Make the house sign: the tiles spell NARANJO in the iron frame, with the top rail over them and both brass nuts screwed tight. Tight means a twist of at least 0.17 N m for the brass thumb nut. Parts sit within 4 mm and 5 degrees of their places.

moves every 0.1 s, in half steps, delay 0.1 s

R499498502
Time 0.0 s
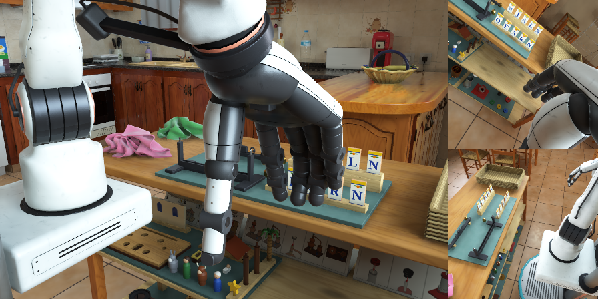C517 R508553344499600501556500583136t521485675i530648677m506649678r482650673l460647646e440454395

hold
Re498506504
Re497514505
R498496504e497520507
Re497524507
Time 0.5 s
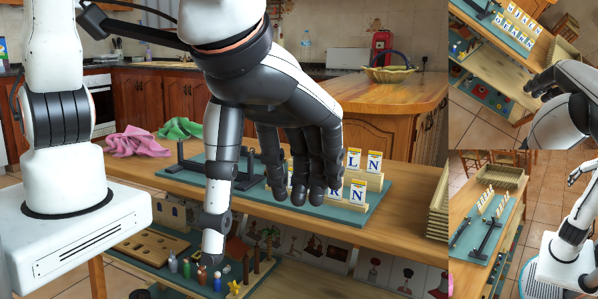C517 R508553344500600501556500583136t521485675i530648677m506649678r482650673l460647646e440456395

Re497530507
R501498503e497534507
Re496536507
Re496538507
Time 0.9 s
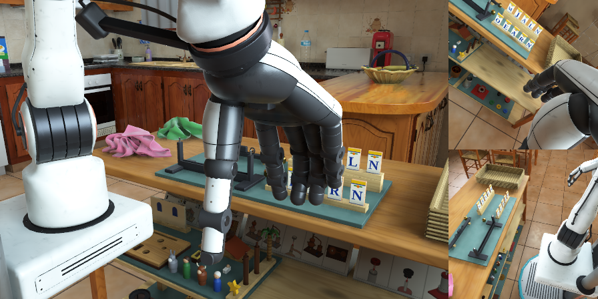C517 R508553344500600500556500583136t521485675i530648677m506649678r482650673l460647646e439462397

Re497538507
Re497538505
R498500504e497536505
Re498530504
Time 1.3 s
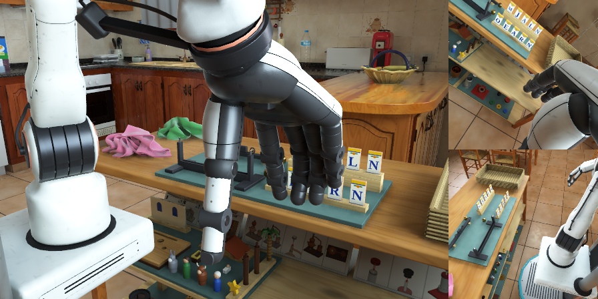C517 R508553344500600500556500583136t521485675i530648677m506649678r482650673l460647646e438470398

Re499526502
R499500502e500520500
Re500514500
hold
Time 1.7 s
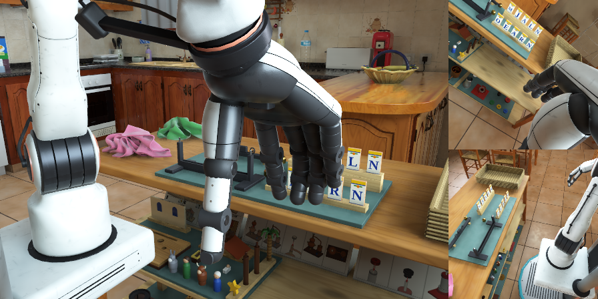C517 R508553344500600501556500583136t521485675i530648677m506649678r482650673l460647646e437476399

hold
hold
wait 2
Ri501500500r500491501l500499501
Ri502500500m502500500r500454496l502475509
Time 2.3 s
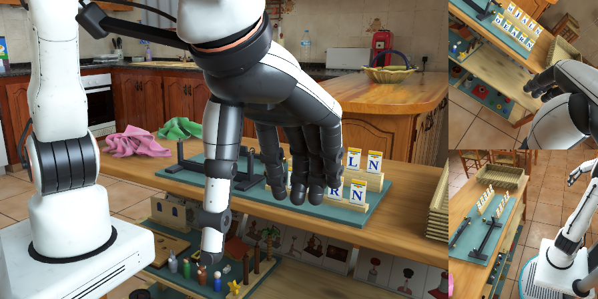C517 R508553344499600501556500583136t521485675i530648677m506649678r482649673l460647646e437476399

Ri503500500m503500500r502415462l507432500
Rr503427433l510414462
Rr503464436l506445435
Rr501493468l501484447
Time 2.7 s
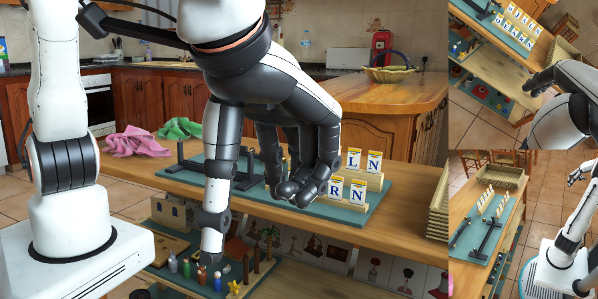C517 R508553344499600501556500583136t521484675i533648677m508649678r485558618l469559625e437476399

Rr501499492l500500480
Rr500501493l501500492
R505502512t500505501i501492501m500495500
R518504531t500510501i501487501m500489500
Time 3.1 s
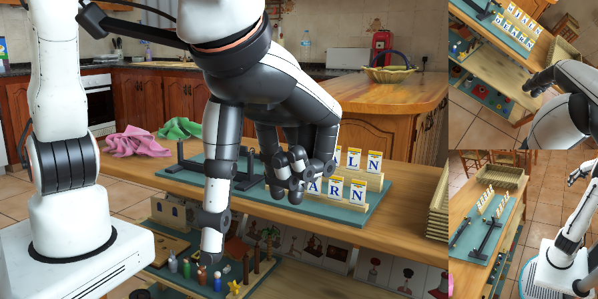C517 R508553344499600501556500583136t521484675i533648677m509649678r486557596l470555587e437476399

R533506556t500512501i500487500m500488500
R548508579t500513500i500489500m500488500
R555510593t500512500i500488500m500488500
R557510597t500512500i500488500m500488500
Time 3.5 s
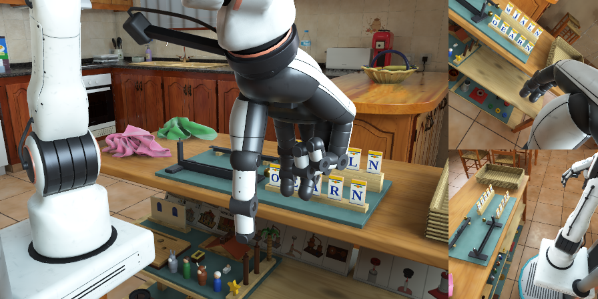C517 R516555357498600500556501583109t522501677i534630678m508633678r486557594l470555585e437475404

R557510597t500513500i500489500m500488500
R556510596t500512500i500488500m501488500
R558510600t500511500i500488500m501488500
R557510597t500510500i500488500m500488500
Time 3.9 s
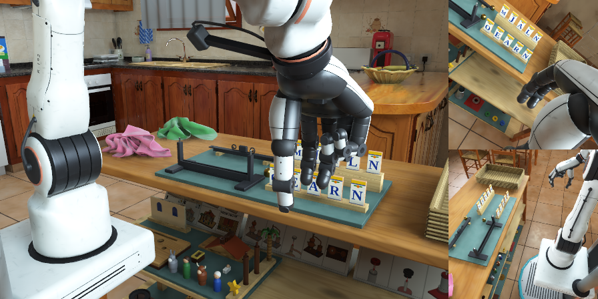C517 R529558377498600500556502583077t522517677i534613678m509617678r486557594l470555585e436474410

R559510598t500510500i500488500m500488500
R558510595t500509500i500488500m500488500
R557510597t500509500i500488500m500488500
R556510596t500510500i500494500m500488500
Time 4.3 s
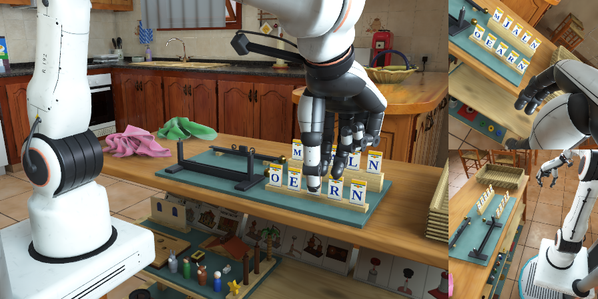C517 R542561398497600499556502583049t522529677i534597678m509601678r486557594l470555585e438474414

R557510597t500510500i500495500m500495500
R559510598t500501500i500498500
R559510598t500505499i500495499m500496499r500500498l500501499
R556510594501502494500t500501500i500499500m500498500r500500499l501500500
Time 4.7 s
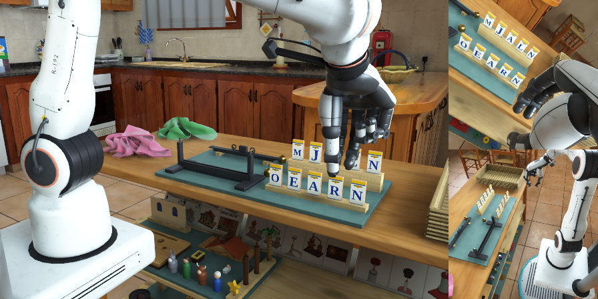C517 R554563419497600499556502583034t522537677i534591678m509593678r486557594l470555585e444475416

R557510592t500504500m500498500r500500501
R556510594t500501500i499500500r500500501
R557512597t500509498i499496499m500495499r500500498l500501498
R558512595t499500500i501500500m500499500r500500499l500501500
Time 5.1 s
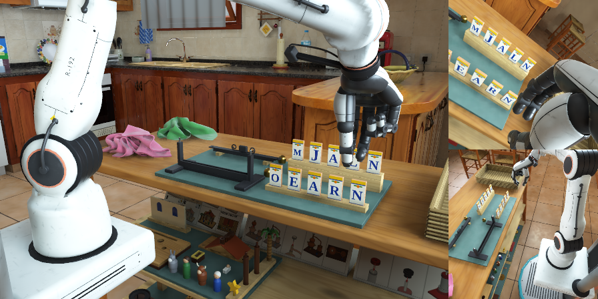C517 R567566439498600499556502583028t522541676i533589678m509590678r486557594l470555585e452477419

R557520592t500504499i500499499m500498499r500500499l500500499
R556530590t500498501i500503500m500503500r500500501l500499501
R546540574r500500501
R527546544m500502501
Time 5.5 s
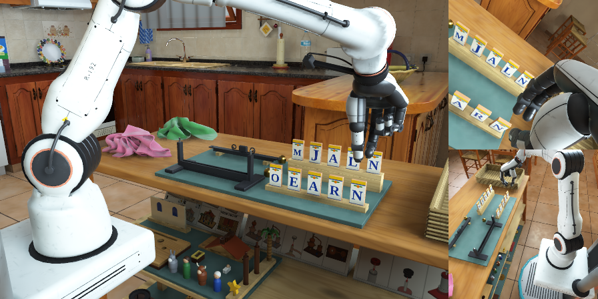C517 R579572459498600499556502583024t521544676i533589677m509589677r486557593l469555584e463482424

R510536516
R500518504
R498502499
hold
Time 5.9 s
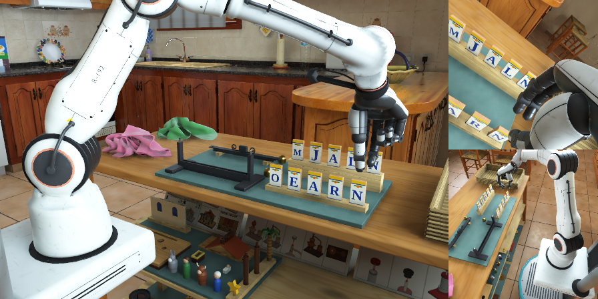C517 R582579463499600499556501583026t521543676i533590677m509590678r486557594l469555584e468485426

hold
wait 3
R496496498
hold
hold
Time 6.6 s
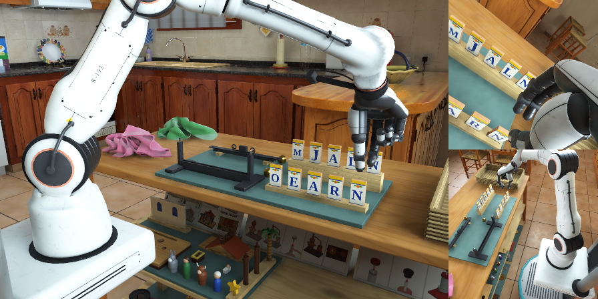C517 R582578463500600499557500582026t521543676i533590677m509590678r486557594l469555584e468485426

hold
R498518499
R499538497
R500552496
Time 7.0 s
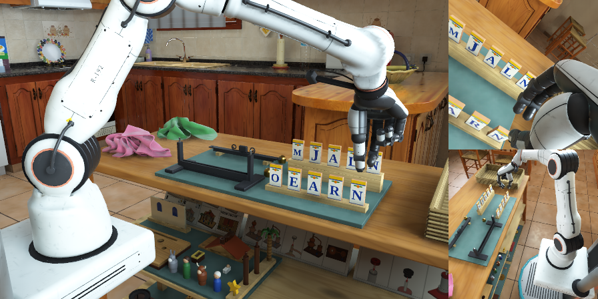C517 R582579462500600499557500582026t521543676i533590677m509590678r486557594l469555584e468485426

R502552496
R499548497
R498536499
R497518501
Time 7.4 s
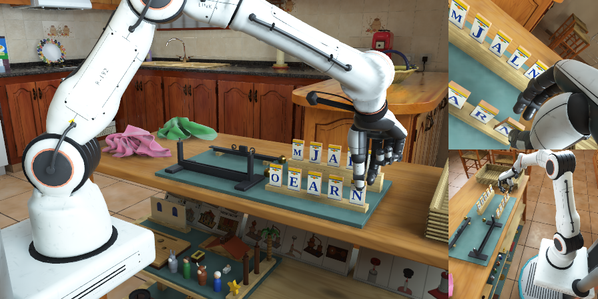C517 R582591462500600499556501583026t521543676i533590677m509590678r486557594l469555584e472487426

hold
hold
hold
hold
hold
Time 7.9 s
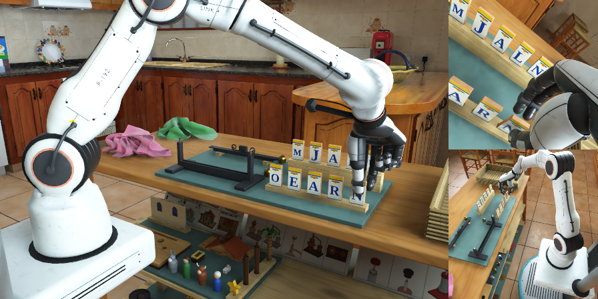C517 R582593462500600499557500583026t521543676i533590677m509590678r486557594l469555584e473488426

Rt500505500i500497501m500495500
hold
Rt500505500i500495500m500495500
Rt500504500i500494500m500495500
Rt500504500i500494500m500495500
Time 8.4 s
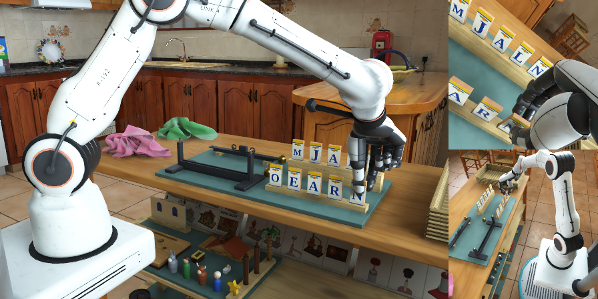C517 R582593462500600499557500582016t522548677i533586678m509585678r486557594l469555584e472488426

Rt500504500i500494500m500494500
Rt500504500i500494500m500494500
Rt500499500i500494500m500494500
Rt500501499i500498499m500499499
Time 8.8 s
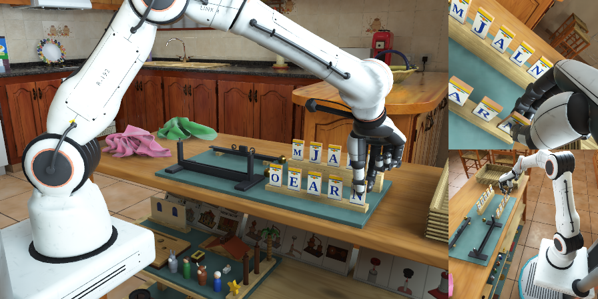C517 R582593462500600499557500582006t522551677i533578679m509578679r486557594l469555584e472488426

Rt500506498i500499498m500499498r500500499l501501499
Rt501511497i500499499m499498498r500500496l501501497
Rt501512497i499496499m499496498l501501496
R498486499t501510497m499495498r500500496l501501496
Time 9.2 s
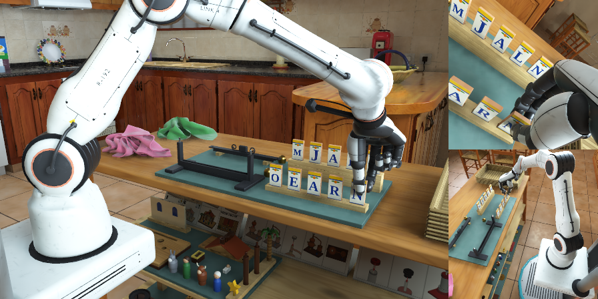C517 R582594462500600499557500582004t522552676i534577678m509578678r486557590l470556581e472488426

R497466501m500495498r500500496l501501496
R501446507r500500496
R507436521r500501496l500501497
R500440542r500501496l500501497
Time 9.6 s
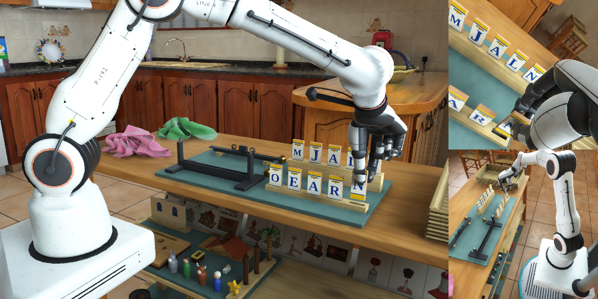C517 R583586463500600500557500582004t522553676i533578678m509577678r486557586l470557578e471486426

R478448563
R450466571r499501497l500501497
R425482568
R411494564502498501500i499495498r499502498l500501498
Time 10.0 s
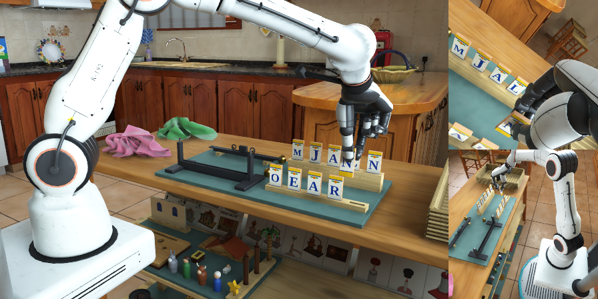C517 R576577476500600499557501582004t522553676i533578678m509577678r486558582l469559574e465483429

R408498562
R409500560
R409498560r500502499
R409498560
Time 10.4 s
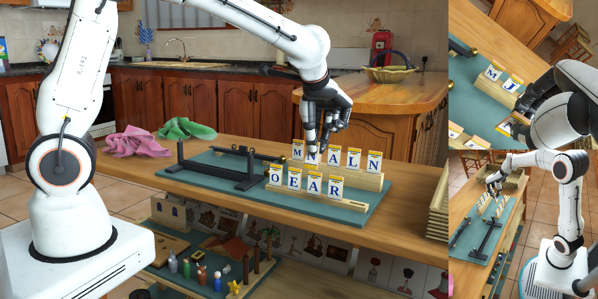C517 R557577490500600500556500583004t522552676i533577678m509577678r485560580l469559573e451477431

R409498560
R409498558
R409498558
R411498559
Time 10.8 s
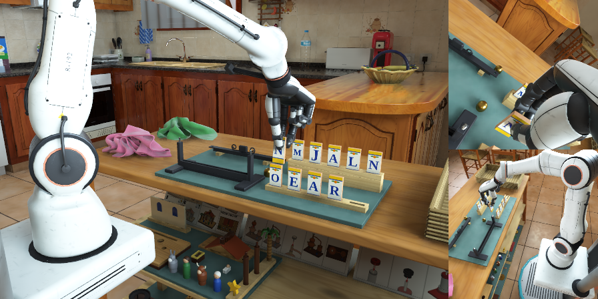C517 R537577503501600500556500583004t522552676i533577678m509577678r486561580l469559572e438474430

R410498561
R410498561
R411498559
R409498560
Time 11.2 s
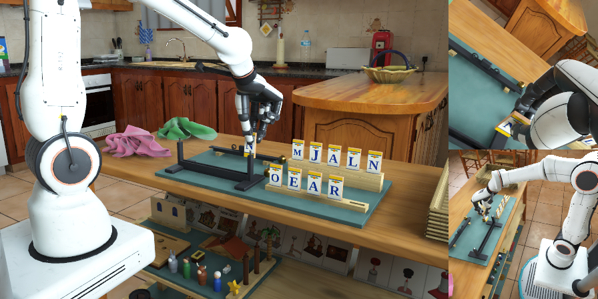C517 R518576516501600499556500583004t522552676i533577678m509577678r486561580l469559572e429472427

R409500560
R411500559
R411498559
R410498556
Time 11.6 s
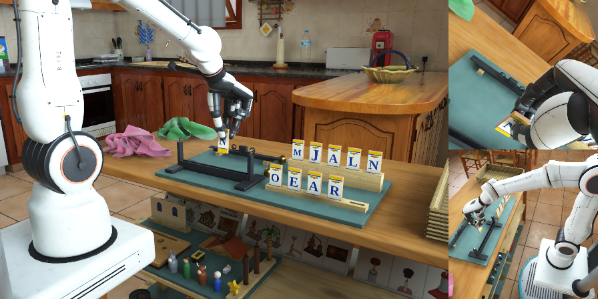C517 R498577530501600499556500583004t522552676i533577678m509577678r486561580l469559572e424472425

R410502552
R421510535501502503500
R432522511
R450528489
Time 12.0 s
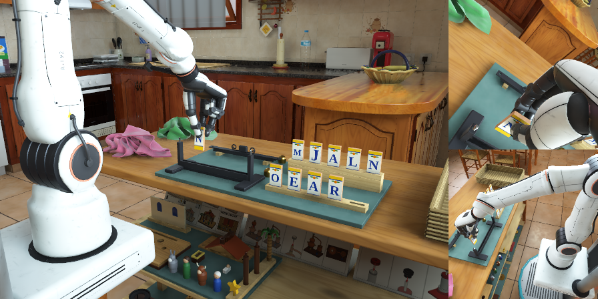C517 R480578539501600499557500582004t522552676i533577678m509577678r486561580l469559572e423472424

R462528477
R477520480
hold
R499500497
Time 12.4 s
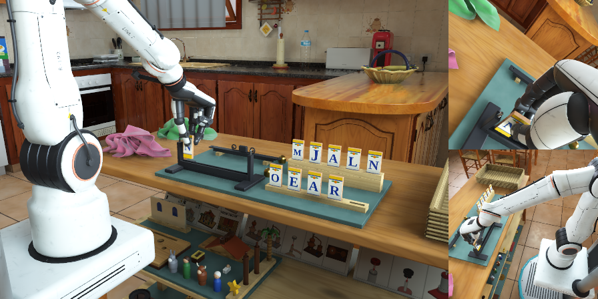C517 R473583536501600500557500582004t522552676i533577678m509577678r486561580l469559572e421472421

hold
hold
hold
hold
hold
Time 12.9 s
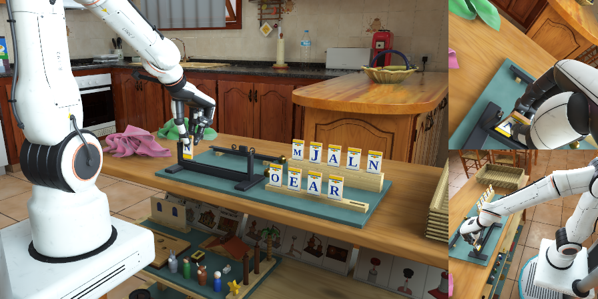C517 R473583536500600499557500582004t522552676i533577678m509577678r486561580l469559572e421472421

R503500499
hold
R501498498
hold
R499500497
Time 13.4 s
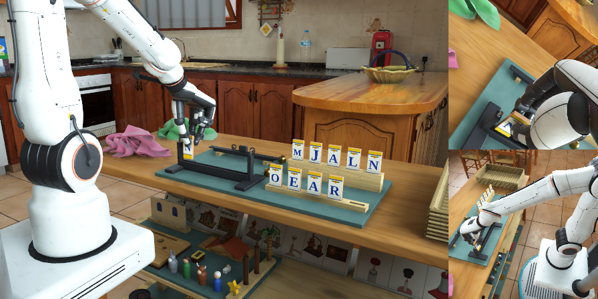C517 R473583536500600499557500582004t522552676i533577678m509577678r486561580l469559572e421472421

R501510498505498498500
R501520498511496496500
R501526498510498498500
R498526499507500499500
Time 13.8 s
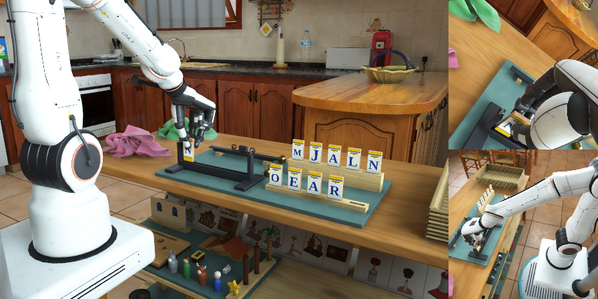C517 R473587536502600504555496583004t522552676i533577678m509577678r486561580l469559572e421472421

R498524499
R497524501
R496522503
R494516504
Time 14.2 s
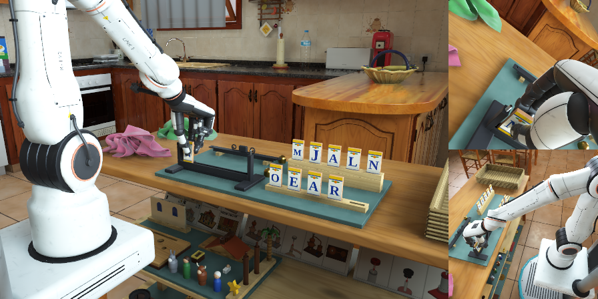C517 R473591536502600506555494583004t521552676i533576678m509576677r486561580l469559572e422472423

R496510503
hold
hold
R497502496
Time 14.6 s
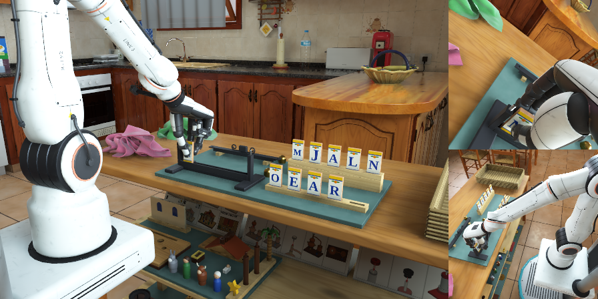C517 R472592536502600506555494583004t520551676i533576678m509576677r486561580l469559572e422472424

R494502495
R493504497
R494504499
R492506503
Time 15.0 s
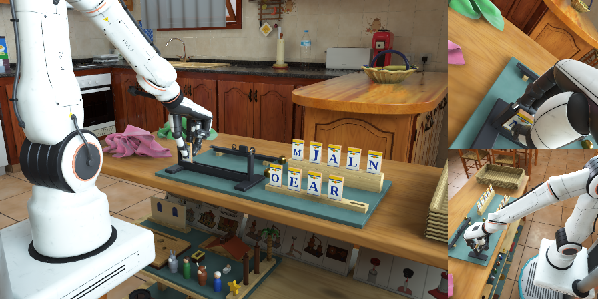C517 R471593536502600506555494583004t520552676i533577678m509576677r486561580l469559572e422472423

R492506503
R496502503
hold
hold
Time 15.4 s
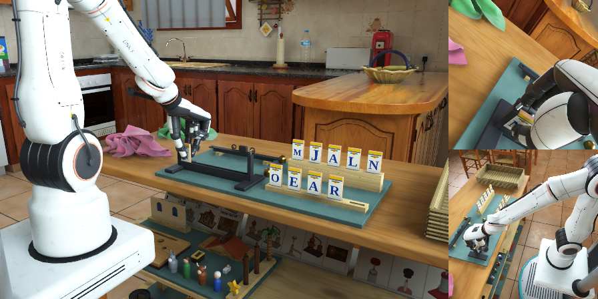C517 R470594537502600506555494583004t520552676i533576678m509576677r486561580l469559572e423472424

Rt503508498i500498499m500497499
Rt501503500i500499500m500499500
R501502498t500499500i500501500m500501500
Rt500499500i500501500m500501500
Rt500498500i500502500m500502500
Rt500498500i500503500m500503500
Rt500495500i500508500m500507500r500499502l500499502
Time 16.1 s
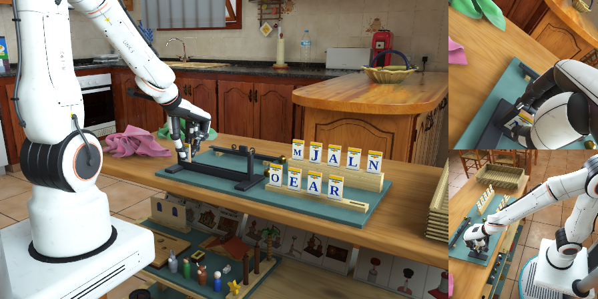C517 R470594537502600506555494583008t520549677i534578678m509578678r486561580l469559572e423472424

Rt501495500i500509500m500509500r500498506l500500504
Rt501497500r500499504l500499505
Rt501499500m500504500r500498509l501497507
Rl501497506
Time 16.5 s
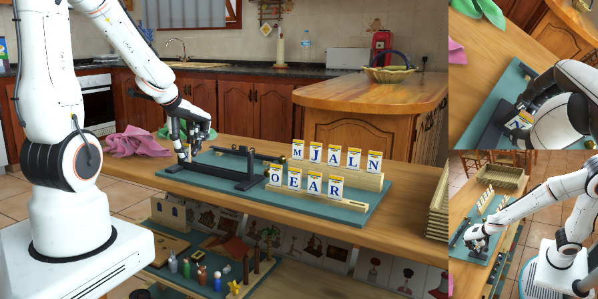C517 R470594537502600506555494583022t520544677i533587678m509587678r486559585l469559576e423472424

Rr500499506l501498504
R501496498r500500503l501500502
R501476498498500499500l501500502
R501450498496500500500
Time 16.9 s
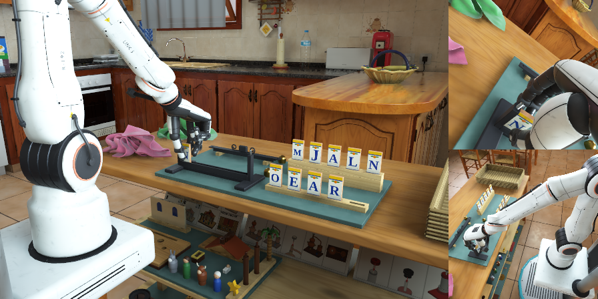C517 R470594537502600506555494583023t521544677i534588678m509589678r486557592l470555583e423472424

R505420498494502504500
R513408491491502505500
R538422472
R565452454
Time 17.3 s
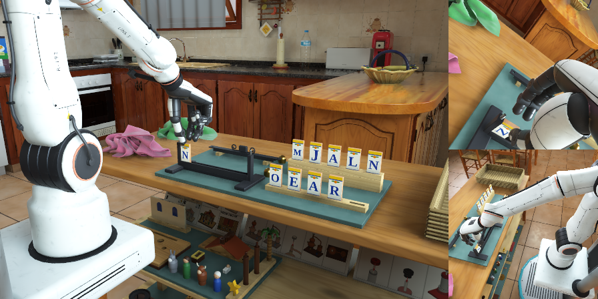C517 R472579536501600502556498583023t521544677i534588678m509589678r486558593l470555584e420472417

R585478444497500501500
R592494438
R593500436
R594502435
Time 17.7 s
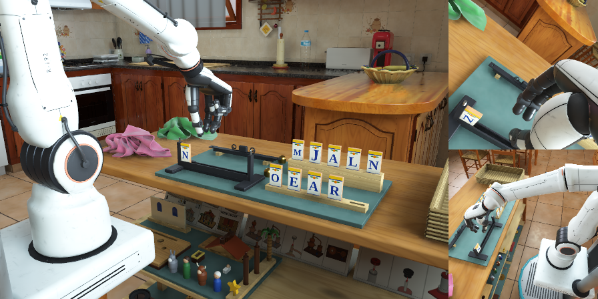C517 R490573523499600501556500583023t521544677i534588678m509589678r486558593l470555584e416472416

R591502436
R591502437
R593500436
R591502436
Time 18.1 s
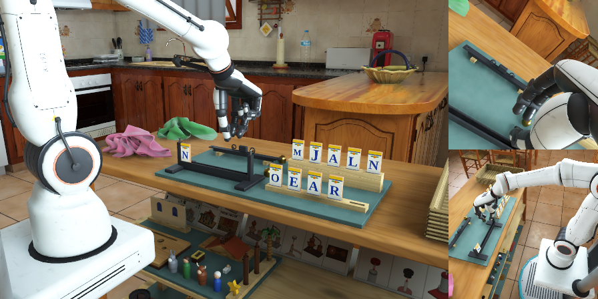C517 R508573511499600501556500583023t521544677i534588678m509589678r486558593l470555584e418472419

R591502436
R590502439
R591500437
R588500438
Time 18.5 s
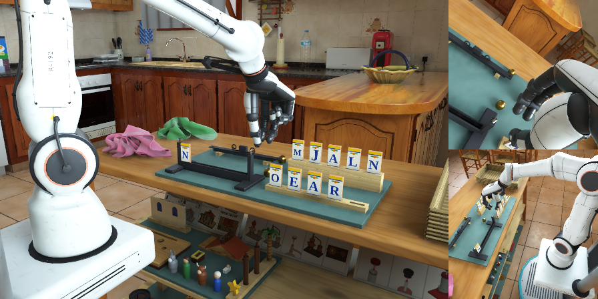C517 R528573497499600501556500583023t521544677i534588678m509589678r486558593l470555584e426472425

R591502437
R591506437
R584520441
R574538449
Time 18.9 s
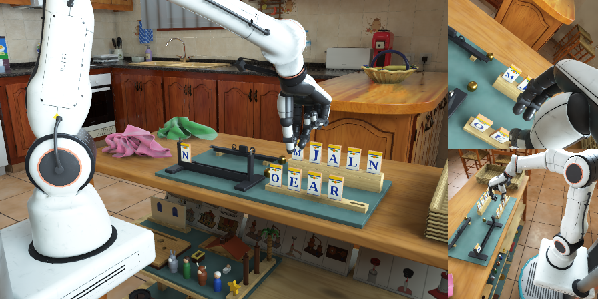C517 R547574484499600501556500583023t521544677i534588678m509589678r486558593l470555584e440474427

R544558468
R517568488
R500562500
R495546502
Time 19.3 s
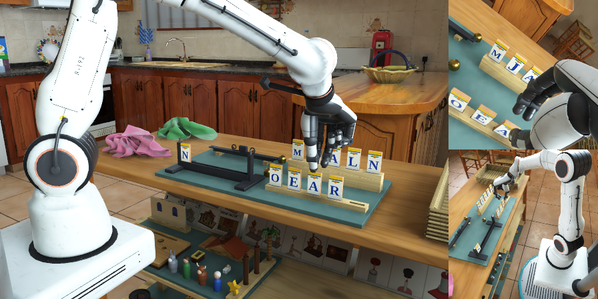C517 R558585476498600501556500583023t521544677i534588678m509589678r486558593l470555584e452477428

R495524502
R497506501499500497500
hold
hold
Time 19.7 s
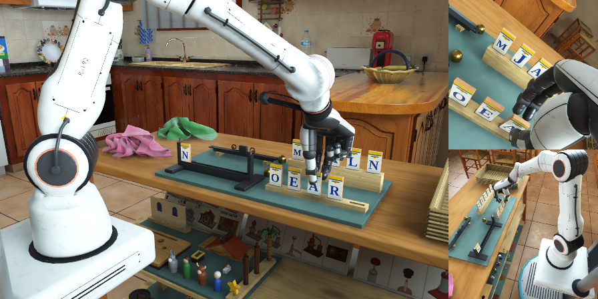C517 R558592477500600500556500583023t521544677i534588678m509589678r486558593l470555584e454478429

hold
hold
R497498501
R495498502
hold
